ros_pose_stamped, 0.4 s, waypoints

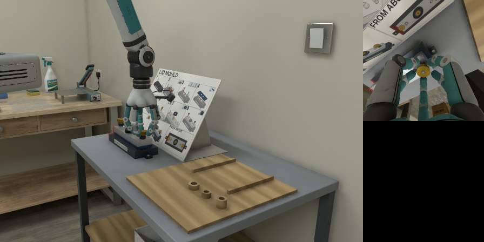R 523 -134 88, 0 0 -100, -90 44 0, 38, tips 0 -27 147, 25 -9 146, 16 22 146, -16 22 147, -26 -8 147. Base. Camera -347 -787 413, 84 48 -26, 50 -87 1
pose: {position: {x: 0.5232, y: -0.1335, z: 0.0881}, orientation: {x: 0.531, y: -0.848, z: 0.000, w: 0.002}}
gripper: {position: 0.0381}
thumb: {thumb_x: 0.0000, thumb_y: -0.0267, thumb_z: 0.1467}
index: {index_x: 0.0254, index_y: -0.0088, index_z: 0.1461}
middle: {middle_x: 0.0157, middle_y: 0.0223, middle_z: 0.1464}
ring: {ring_x: -0.0158, ring_y: 0.0220, ring_z: 0.1466}
little: {little_x: -0.0260, little_y: -0.0081, little_z: 0.1468}
base: {forward: 0.0000, left: 0.0000, turn_left: 0.000}

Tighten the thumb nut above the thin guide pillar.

pose: {position: {x: 0.5234, y: -0.1330, z: 0.0884}, orientation: {x: 0.426, y: -0.905, z: -0.001, w: 0.003}}
gripper: {position: 0.0265}
thumb: {thumb_x: 0.0000, thumb_y: -0.0196, thumb_z: 0.1467}
index: {index_x: 0.0205, index_y: -0.0065, index_z: 0.1462}
middle: {middle_x: 0.0126, middle_y: 0.0173, middle_z: 0.1465}
ring: {ring_x: -0.0121, ring_y: 0.0164, ring_z: 0.1468}
little: {little_x: -0.0193, little_y: -0.0062, little_z: 0.1469}
